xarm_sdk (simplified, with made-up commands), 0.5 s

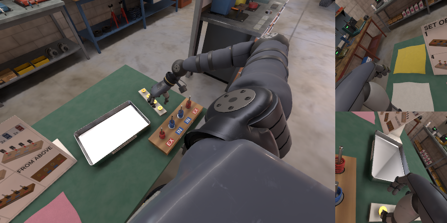R 420 -374 103, 0 0 -100, 56 83 0, 46, tips 15 17 124, 24 77 125, 6 78 125, -10 40 66, -22 39 59. L 370 560 341, 0 0 -100, -82 -57 0, 96, tips 15 12 123, 21 -106 124, 4 -106 125, -13 -107 122, -28 -104 102. Base. Head -50 55. Camera 97 -55 675, 37 -44 -82, -77 -64 0
right.set_servo_cartesian([420.4, -374.3, 103.1, 180.0, -0.3, 145.6])
right.set_gripper_position(404)
right.move_thumb(15.5, 16.7, 124.3)
right.move_index(24.0, 77.1, 125.2)
right.move_middle(6.5, 77.6, 125.1)
right.move_ring(-9.9, 39.8, 65.8)
right.move_little(-21.6, 39.2, 59.2)
left.set_servo_cartesian([370.1, 560.3, 340.8, 180.0, -0.1, -55.2])
left.set_gripper_position(850)
left.move_thumb(15.1, 12.0, 123.1)
left.move_index(21.1, -105.7, 124.2)
left.move_middle(4.0, -106.2, 125.3)
left.move_ring(-12.5, -106.9, 121.6)
left.move_little(-28.1, -104.4, 102.2)
base.move(0.0, 0.0, 0.0)
head.move(-50.0, 54.9)

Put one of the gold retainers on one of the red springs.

right.set_servo_cartesian([436.3, -391.4, 65.0, 180.2, 0.1, 144.8])
right.set_gripper_position(403)
right.move_middle(6.4, 77.1, 125.0)
right.move_ring(-9.9, 39.9, 66.0)
right.move_little(-21.0, 38.9, 58.4)
left.set_servo_cartesian([369.7, 560.0, 340.8, 180.0, -0.1, -55.2])
base.move(0.0, -0.1, 0.0)
